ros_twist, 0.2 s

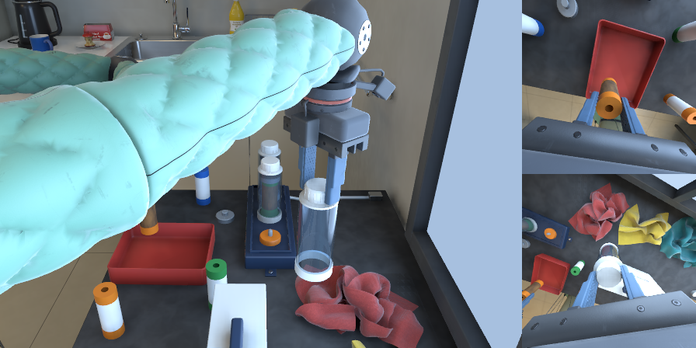R 874 -159 1104, 0 0 -100, 52 -86 0, 41. L 575 123 928, 1 0 -100, -9 -100 0, 38. Camera 743 -679 1416, 8 87 -48, 100 -9 0

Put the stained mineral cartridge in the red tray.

right_twist: {linear: {x: -0.002, y: 0.001, z: 0.001}, angular: {x: 0.00, y: 0.00, z: 0.00}}
right_gripper: {position: 0.031}
left_twist: {linear: {x: -0.050, y: 0.005, z: -0.008}, angular: {x: 0.00, y: 0.00, z: 0.00}}
left_gripper: {position: 0.030}
